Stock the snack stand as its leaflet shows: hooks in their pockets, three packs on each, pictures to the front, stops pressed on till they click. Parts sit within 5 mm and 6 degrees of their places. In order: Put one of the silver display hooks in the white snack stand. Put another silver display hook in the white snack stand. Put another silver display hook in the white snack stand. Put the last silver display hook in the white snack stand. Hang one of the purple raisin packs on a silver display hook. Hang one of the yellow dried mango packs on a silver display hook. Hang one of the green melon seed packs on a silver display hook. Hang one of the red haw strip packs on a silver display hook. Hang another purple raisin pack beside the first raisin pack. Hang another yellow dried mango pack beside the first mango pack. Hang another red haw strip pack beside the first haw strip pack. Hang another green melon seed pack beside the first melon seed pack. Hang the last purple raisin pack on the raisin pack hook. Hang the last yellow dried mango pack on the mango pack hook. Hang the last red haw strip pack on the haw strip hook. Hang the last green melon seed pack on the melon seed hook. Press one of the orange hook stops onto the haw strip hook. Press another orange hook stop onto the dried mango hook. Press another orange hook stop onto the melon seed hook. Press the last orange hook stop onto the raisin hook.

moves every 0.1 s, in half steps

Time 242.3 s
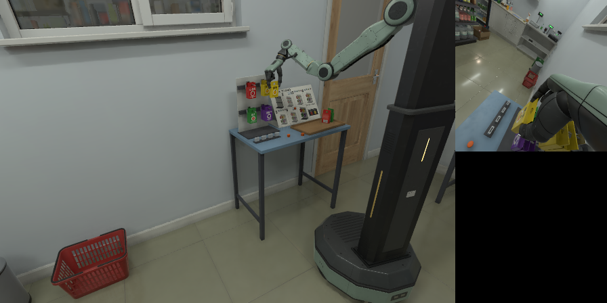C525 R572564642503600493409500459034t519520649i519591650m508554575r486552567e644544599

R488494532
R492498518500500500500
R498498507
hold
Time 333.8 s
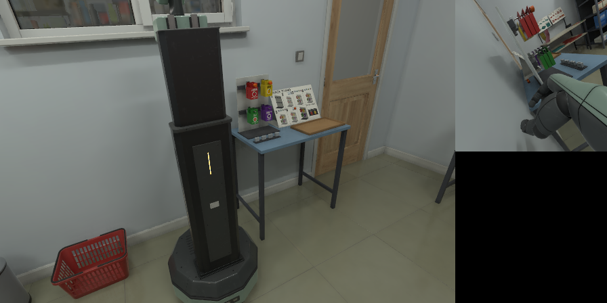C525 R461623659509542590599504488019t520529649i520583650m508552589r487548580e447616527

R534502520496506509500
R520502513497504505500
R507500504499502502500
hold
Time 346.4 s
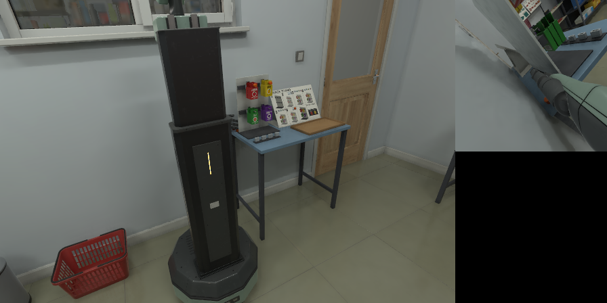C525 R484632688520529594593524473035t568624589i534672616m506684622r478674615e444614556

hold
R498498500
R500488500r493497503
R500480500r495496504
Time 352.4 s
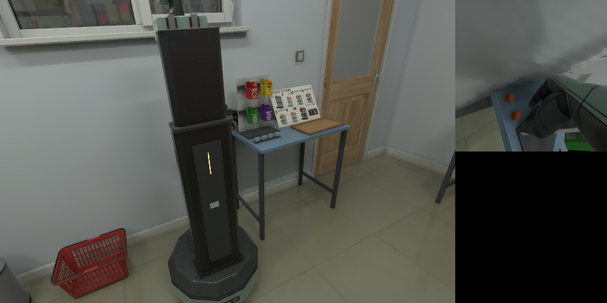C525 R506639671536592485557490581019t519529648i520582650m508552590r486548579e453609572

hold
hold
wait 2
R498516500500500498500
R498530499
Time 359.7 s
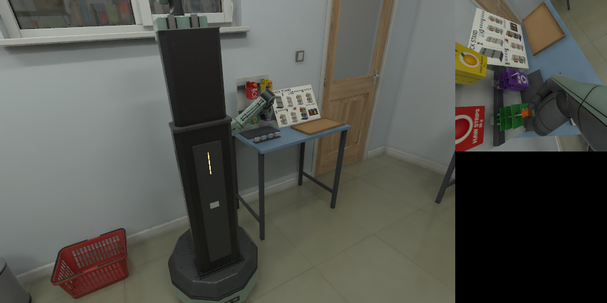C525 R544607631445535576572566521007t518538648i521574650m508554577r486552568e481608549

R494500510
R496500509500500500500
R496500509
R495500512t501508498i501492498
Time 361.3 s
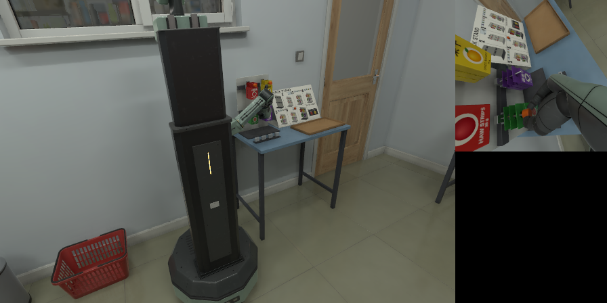C525 R542607635444535576571567522007t518538648i521573650m509554576r486552567e481608551

Rt502506498i501494498
Rm500500501
Rt501505499i501495499
Rt500502500i500499500m500500501
R498500500t500500501i500500501m500500499
R500500500t500499500i500501500m500500499
R503498495
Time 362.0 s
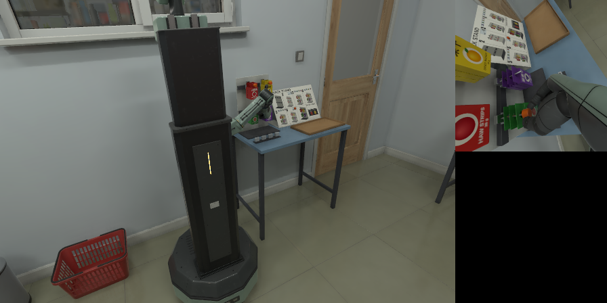C525 R543607635445535576571567522009t519536649i522575651m509554575r486552567e481608551

R513494478t500499499i500501499
R513492462499498496500t500497500i499503500
R486496452492492486500t500493500i498507499m500499505r500498504
R448502458485486473500i499507500m500498508r500497507
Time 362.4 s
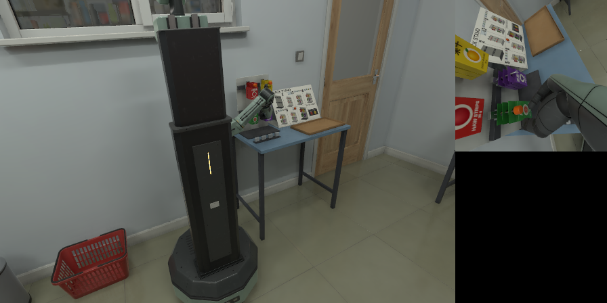C525 R541606626445542572576562522015t518532648i520580650m509553578r486550569e480609549

R410506486482480461500t501496500i499504500m499498509r500498509
R389510516480476456500m499500507r500499507
R395510540481476459500m499501506r500500505
R408508553483478467500
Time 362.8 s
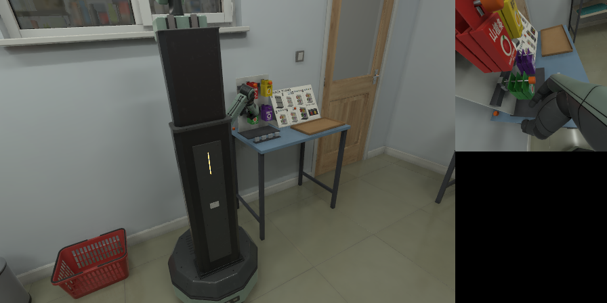C525 R519609630452568555588539528019t519530648i520583650m508552587r486549578e465613548

R417506556486480471500r500500502
R422506559488480470500m500500502
R425506561489480472500
R428506564489482474500
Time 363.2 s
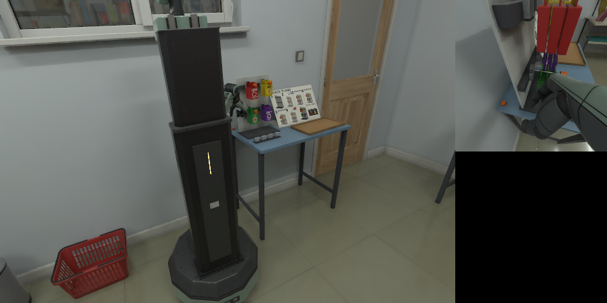C525 R503611643462583541590522538019t519529648i520583650m508552589r486549579e458614551

R430508566489482472500
R432510571489480472500
R435512583486476471500
R444514595485474467500
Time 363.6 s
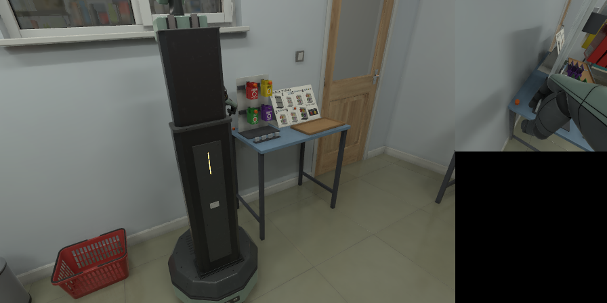C525 R488614660477594526585507551019t519529648i520583650m508552589r486549579e455613560

R481518602486474469500
R522524600485474475500
R553528579488480485500
R566530555492486492500
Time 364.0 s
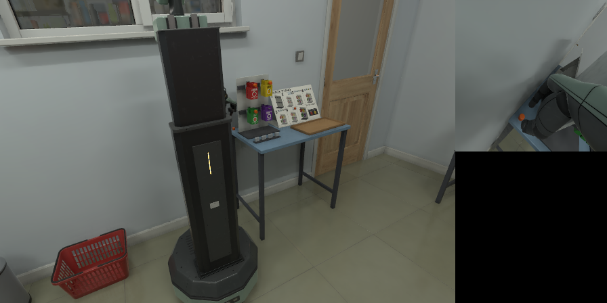C525 R494620679490599512576500565019t519529648i520583650m508552589r486549579e457607576

R556536533495492497500
R536542518498496499500
R518540506
R508530500
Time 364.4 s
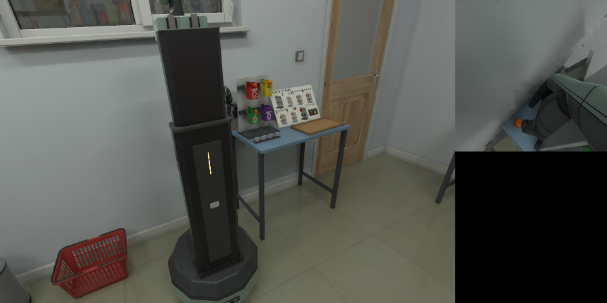C525 R501629683491599508573501568019t519529648i520583650m508552589r486549579e460605579

R503518497
hold
hold
hold
hold
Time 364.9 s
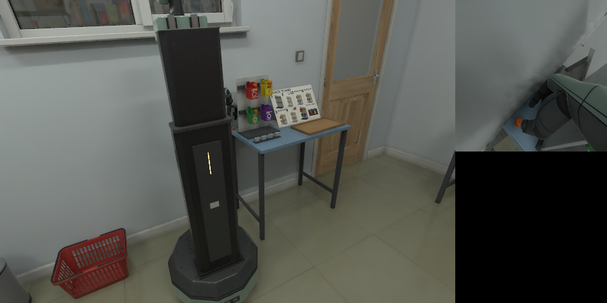C525 R501630682491599509573500568019t519529648i520583650m508552589r486549579e460605578

R502520500
R500542500
R500554500
R500554500501500498500
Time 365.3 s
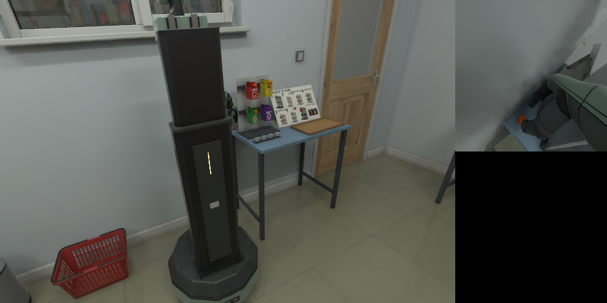C525 R501638682491599509573501568019t519529648i520583650m508552589r486549579e459606576

R500546500
R500538498
R500528500
R500522500
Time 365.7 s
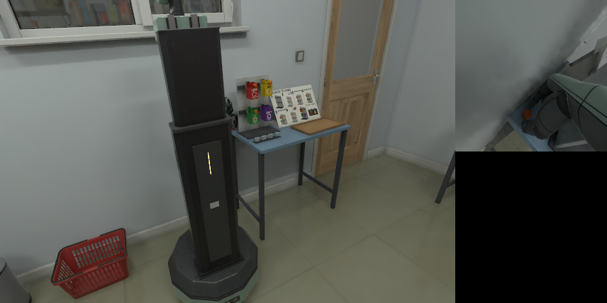C525 R501647682492599509573500568019t519529648i520583650m508552589r486549579e458607574

R500512500
hold
hold
R500500500t500501500i500497500
R500502500500500502500t500504500i501494500
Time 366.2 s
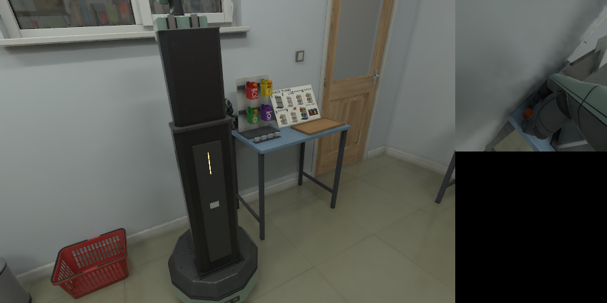C525 R501648682492599510574500568018t519530648i520582650m508552589r486549579e458608573

Ri501494500
Rt500504500i501494500
Rt500503500i500494500
Rt500503500i500494500
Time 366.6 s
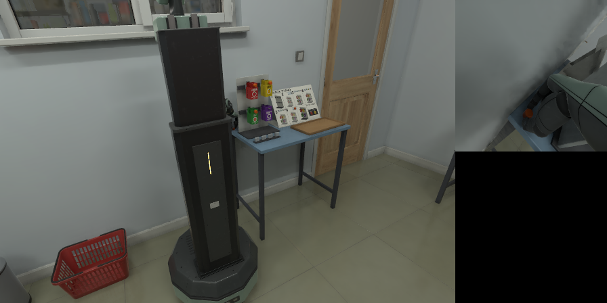C525 R501649682491599510574500568010t520534648i521574651m508552590r486549579e458608573

Rt500503500i500494500
Rt500501500i500497499
Rt500507498i501492497m500500498r500500498
Rt501513496i502487495m500500496r500500496
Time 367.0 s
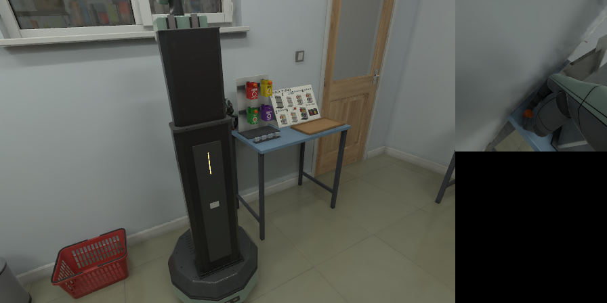C525 R501648682491599510574500568008t519535649i521571650m508552589r486549578e458608573

R498498500t501516496i502486495
R498480500m500500496r500500497
R500458498i502486495m500500496r500500497
R497442497t502515496m500500496r500500497
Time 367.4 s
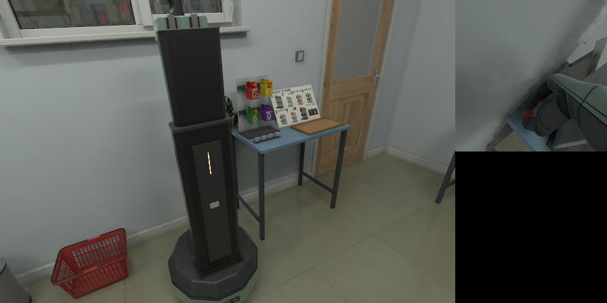C525 R501642682491599510574500568007t519536648i521571650m508553584r486549574e459607574

R488436493502502500500m500500496r500501497
R461452477506504500500m500500496r500501497
R439476454511506501500
R442496428516510504500m500500497r500501497
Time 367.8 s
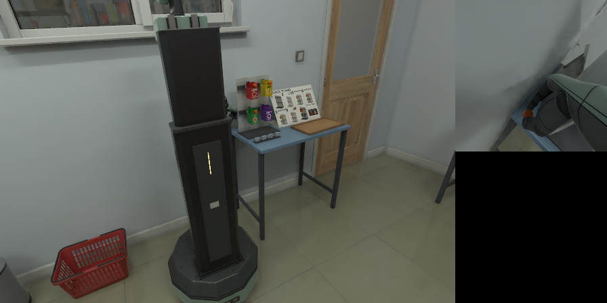C525 R492633675491598517576495565007t519536648i521571650m508553579r486550571e455610568

R459506412521512509500m500500497r500501497
R498516403522512515500
R537522404523512519500i502486496m500501498r500501498
R559522410522512521500
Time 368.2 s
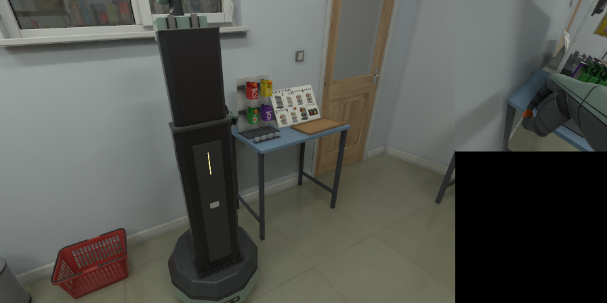C525 R494636655483592535583494556008t519536648i521571650m508553576r486551568e448616543

R564520421520510520500
R565518432519510518500
R568514437519512518500
R572512442519512518500
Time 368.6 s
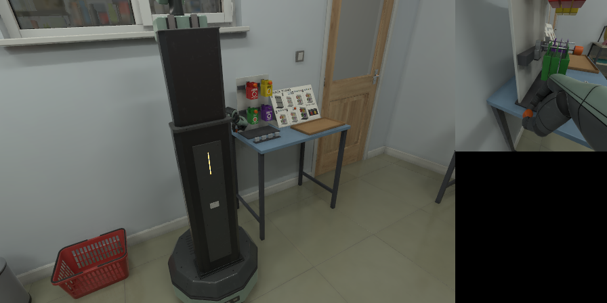C525 R508639641473582551587499549008t519536648i521571650m508554576r486551567e443616533

R573510446519510518500
R576502451521510519500
R585494460524512521500
R591486468527512524500
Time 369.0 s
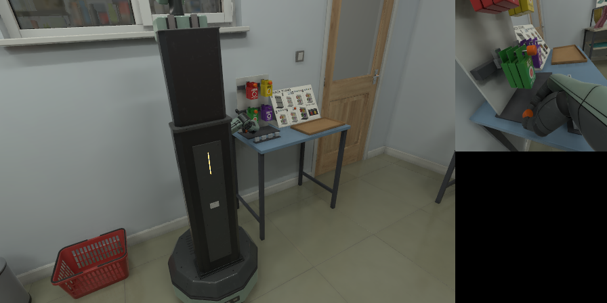C525 R526638631466566567591505542008t519536648i521571650m508554576r486551567e445616535

R602472480534510528500
R613458489539510531500
R614452495540510533500
R611448496540512535500
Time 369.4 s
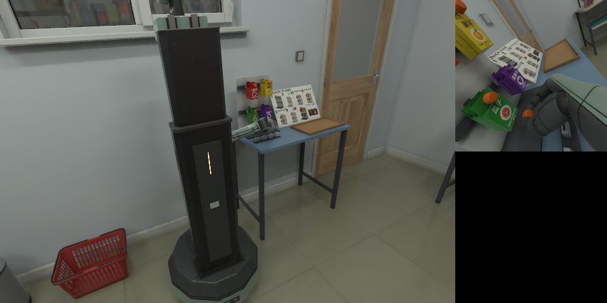C525 R550627630458533585591516539008t519536648i521571650m508554576r486552567e463614541

R603446498540512535500
R596446502538510534500
R581450510533508531500
R563456519527508526500
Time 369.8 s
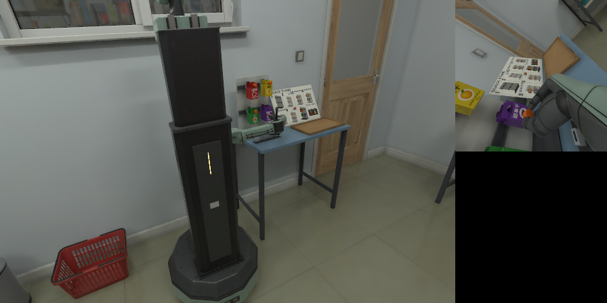C525 R571614631460497592588528539008t519536648i521571650m508554576r486552567e481609544

R533470533519506518500
R505484542511504510500
R490494540
R487498528
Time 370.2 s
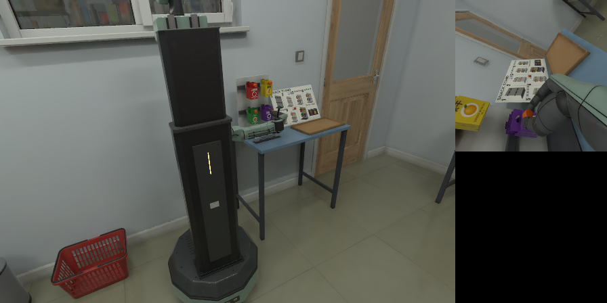C525 R572610640462488592586531540008t519536648i521571650m508554576r486552567e485607548

R491500515
hold
hold
hold
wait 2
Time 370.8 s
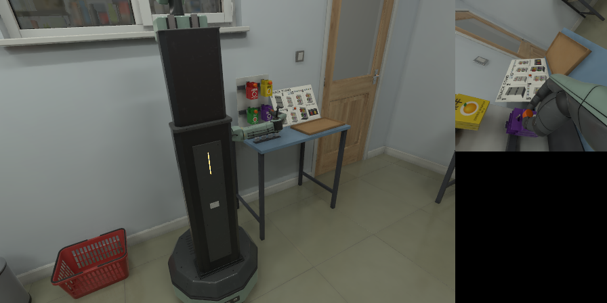C525 R572610641463488592587531539008t519536648i521571650m508554576r486552567e484607548

R501496504502500501500
R500494508
R500492508
R500492508
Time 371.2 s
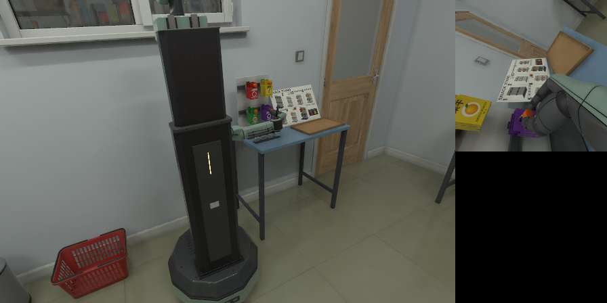C525 R572609642463487592586531540008t519536648i521571650m508554576r486552567e484607549

R502492508
R502494508
R500496508
R498496509
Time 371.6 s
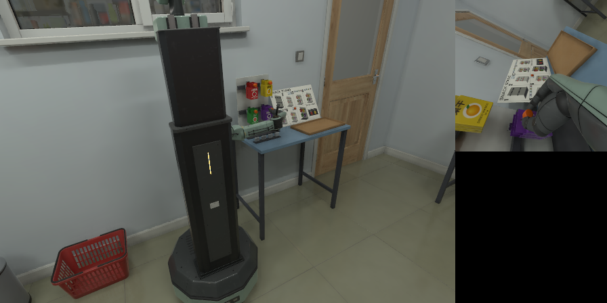C525 R572608644463487592586531540008t519536648i521571650m508554576r486552567e485607549

R496496509
R494498510t503515496
R494500510
R494502510
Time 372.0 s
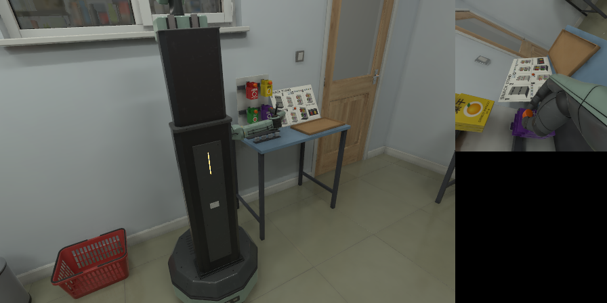C525 R571608646463487592586531540008t520536648i521571650m508554576r486552567e485607550

R496500509
R496500509
R496500509
R496500509
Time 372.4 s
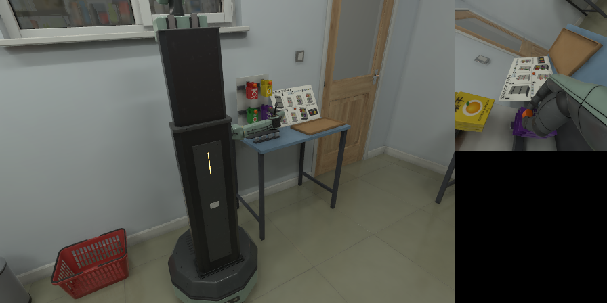C525 R570608648463487592587531539008t521536648i521571650m508554576r486552567e484607551

hold
hold
hold
R500500500
R501500498
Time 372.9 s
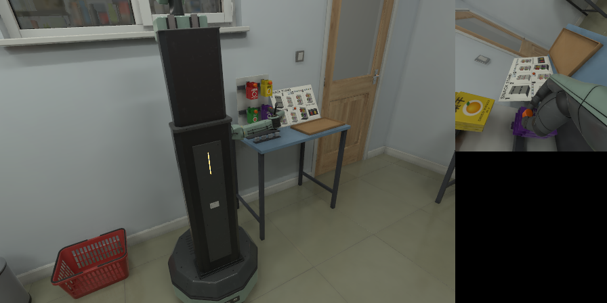C525 R570608648463487592587531540008t521536648i521571650m508554576r486552567e484607551

hold
hold
R498500500t500508498i501493498
R499500502t501500500i500499500
Rt500499500i500501500
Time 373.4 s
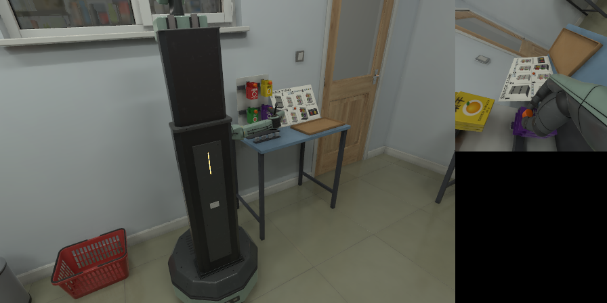C525 R570608648463487592587531540009t521535649i521572651m508554576r486552567e484607551

R501500498
R508502482t500499500i500501500
R515502463i500501500
R523496446t500495500i499505500m500500501r500500501
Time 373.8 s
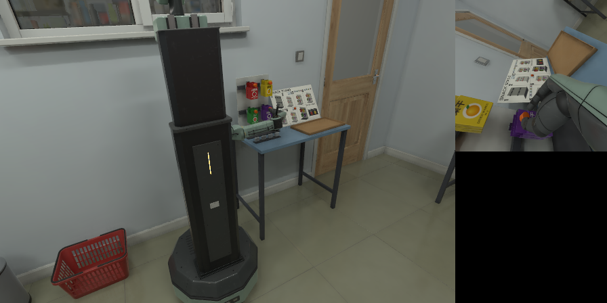C525 R573608643463487592587531539011t521534649i521573651m508554576r486552567e485607550

R529490435t500492500i499511499m500501504r500498506
R534482425500498500500t499489500i498513499m500500506r500497508
R537476420t499489500i499513499m500499509r500497508
R536474425t499489500i499511500r500499506
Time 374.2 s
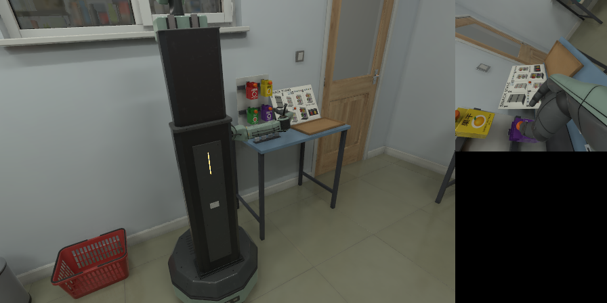C525 R580604626462487592586531540030t520522649i520588650m508553584r486548576e489605544

R532474434t500489500i500511500m500501504r500500504
R525478446t500488500i500511500m500500504r500500503
R520480456t500488500i500511500
R514486467t500491500i500509500m500499503
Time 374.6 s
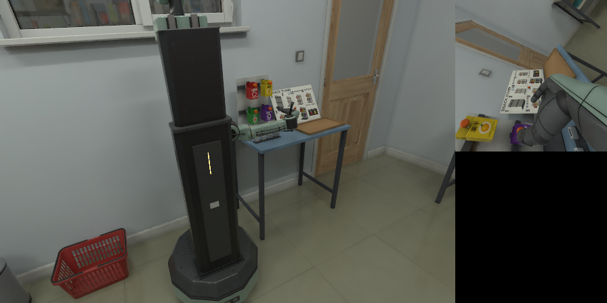C525 R586599614462487592586531540051t519508649i519602650m508553589r486548579e494603540

R510490477
R505494488t500499500
Rt500502500
R500500500t500502500
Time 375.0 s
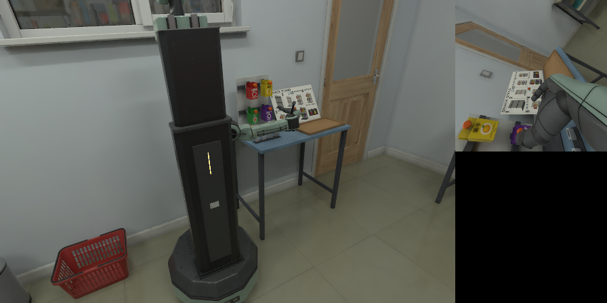C525 R587598612462487592586531540054t519506649i519605650m508553589r486548579e495603539

hold
hold
hold
hold
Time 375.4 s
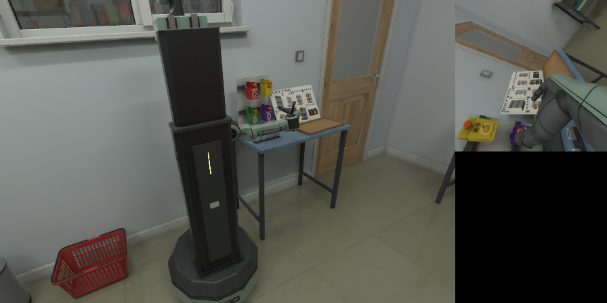C525 R587598612462487592586531540054t519506649i519605650m508553589r486548579e495603539

hold
hold
hold
hold
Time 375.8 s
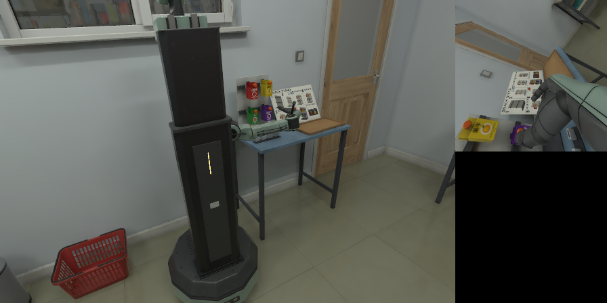C525 R587598612462487592586531540054t519506649i519605650m508553589r486548579e495603539

done
